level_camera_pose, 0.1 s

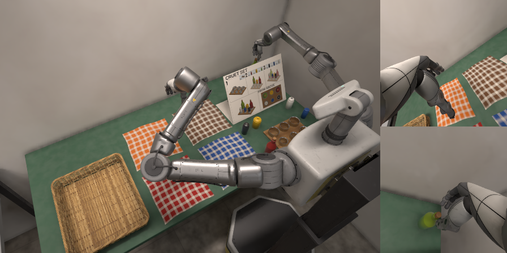R 427 997 1399, 1 100 -3, -14 3 99, 40, tips 14 23 134, 25 79 135, 6 79 135, -11 79 131. L -62 818 825, 0 100 0, 49 0 -87, 104, tips 9 10 133, 25 -112 135, 7 -113 135, -11 -113 131. Base. Camera 1165, -1 78 63, 100 1 0
R607749600501600497486503599040t500500500i500500500m500500500r500500500 L484704456500600500549500413104t500500500i500500500m500500500r500500500 B500500500

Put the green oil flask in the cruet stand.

R607752600501600497486503599037t500506499i500498500m500499500r500499500 L485704456
